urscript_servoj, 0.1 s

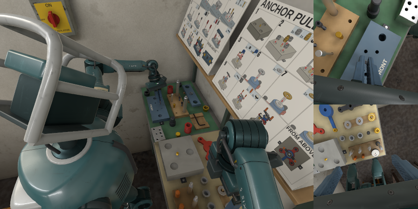R joints 116 33 -89 107 -65 98 -104, 383 -97 1122, 0 0 -100, 0 -100 0, 110. L joints 107 102 -117 94 -69 76 -85, 322 508 892, 13 -40 -91, -95 -31 0, 7. Torso joints 386. Base. Camera 202 -268 1605, 9 72 -69, 99 -16 -3
servoj([2.0215, 0.5723, -1.5487, 1.8649, -1.1277, 1.7091, -1.8117]) # right
rq_move(0) # right
servoj([1.8624, 1.7871, -2.0506, 1.6427, -1.2057, 1.3217, -1.4790]) # left
rq_move(239) # left
set_torso([0.386])
set_base([0.000, 0.000, 0.0000])

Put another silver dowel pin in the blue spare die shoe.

servoj([1.8574, 1.7816, -2.0493, 1.6626, -1.2086, 1.3100, -1.4567]) # left
rq_move(255) # left
set_base([0.000, 0.000, 0.0001])
